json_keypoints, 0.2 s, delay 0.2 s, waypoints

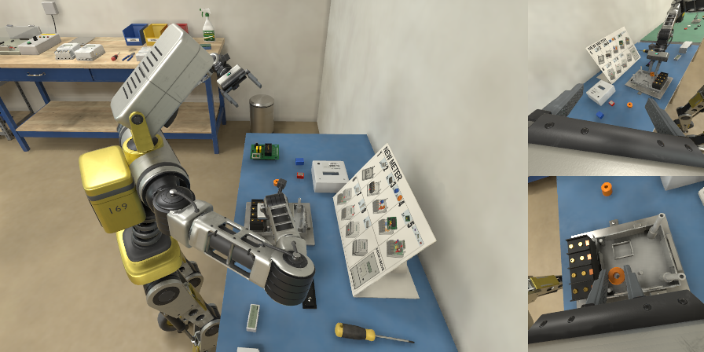R 372 -134 951, 29 49 -82, 86 -50 0, 28. L 483 270 1208, 24 -90 -36, -90 -8 -42, 110. Base. Camera -18 -762 1737, 38 67 -64, 87 -49 0
{"right": {"points": [337.5, -193.3, 1049.4, 351.2, -122.4, 950.7, 392.6, -146.6, 950.7]}, "left": {"points": [453.9, 378.0, 1250.2, 424.1, 264.7, 1180.4, 541.6, 274.6, 1234.9]}, "base": [0.0, 0.0, 0.000]}

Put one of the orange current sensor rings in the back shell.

{"right": {"points": [335.4, -194.0, 1031.9, 354.4, -125.5, 933.4, 386.9, -145.1, 933.3]}, "left": {"points": [454.9, 377.1, 1250.5, 425.0, 263.8, 1180.6, 542.6, 273.7, 1235.2]}, "base": [-0.4, 0.0, 0.000]}
